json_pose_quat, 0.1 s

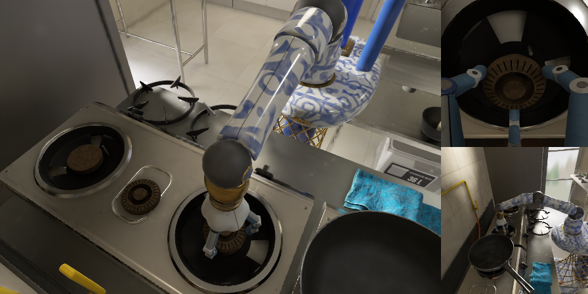R 679 1 135, 1 0 -100, 51 86 0, 88, tips 0 -53 147, 46 26 146, -44 25 146. Base. Camera 887 106 717, -55 -31 -78, -48 87 0
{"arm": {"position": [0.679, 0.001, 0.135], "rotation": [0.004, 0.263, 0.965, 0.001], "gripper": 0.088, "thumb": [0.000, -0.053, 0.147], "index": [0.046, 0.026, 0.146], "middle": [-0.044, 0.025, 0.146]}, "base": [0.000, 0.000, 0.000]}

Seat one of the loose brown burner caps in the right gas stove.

{"arm": {"position": [0.679, 0.001, 0.130], "rotation": [0.005, 0.263, 0.965, 0.001], "gripper": 0.074, "thumb": [0.000, -0.025, 0.142], "index": [0.011, 0.004, 0.136], "middle": [-0.011, 0.005, 0.136]}}
